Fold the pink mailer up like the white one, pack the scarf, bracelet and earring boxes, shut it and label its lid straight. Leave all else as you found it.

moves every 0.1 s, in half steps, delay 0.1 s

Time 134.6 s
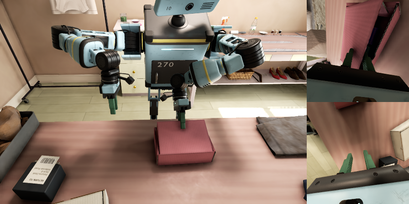C538 R458629389502598479505479402034e398570449 L535651386506574432493568573027e598572415

hold
R499500501501498501500
hold
hold
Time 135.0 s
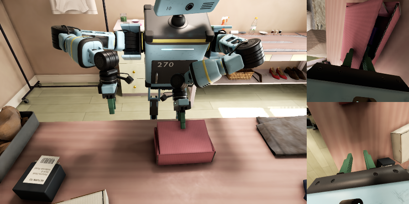C538 R458629389502598480509480403034e398570449 L535651386506574433493568573027e598572415

hold
L500506503531500501507
L498510507558500503523
L497508511558500506500
L495508518547502506526
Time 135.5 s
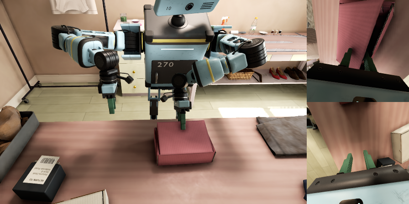C538 R458629390502598480509480403034e398570449 L535653388505589454492546588048e604573415

L496512523534502504500
L496518523523500504515
L497524520516500502500
L498524513511500500500
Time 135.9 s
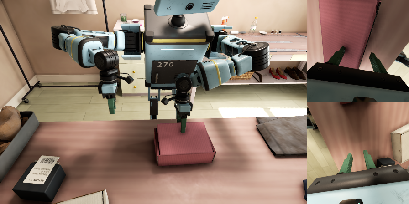C538 R458629389502598480509480403034e398570449 L534656392502597475492525597081e606577415

L500524508
L498522504
R500500500 L500518503
L500514503
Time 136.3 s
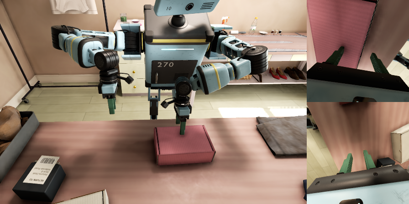C538 R458629389502598480509480403034e398570449 L534660393502598479492521597081e605580414

L500508500
hold
hold
R481504488496502501500 L500486500
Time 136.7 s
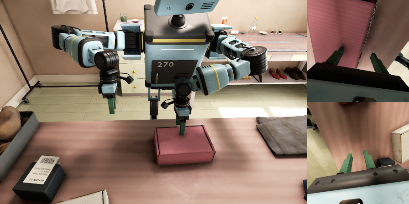C538 R458629390502598480509480403034e398570449 L534661393502598478492522597080e605580414

R458508476492504500500 L503462500503500500497e507470504
R433512464489506500500 L516440502
R418514456486506500500 L534434504501500501492
R411516452484506501500 L565448505
